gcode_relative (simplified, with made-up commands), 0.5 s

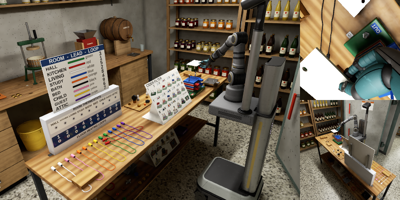R 450 -233 236, 100 1 -10, -10 -1 -100, 0, tips 13 34 103, 18 44 105, 3 45 105. Base. Camera -349 1534 823, 55 -71 -44, -80 -60 -4

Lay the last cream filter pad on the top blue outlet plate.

G91 G1 X-0.4 Y1.5 Z0.5
M100 (base) -27.8 94.2 0.1
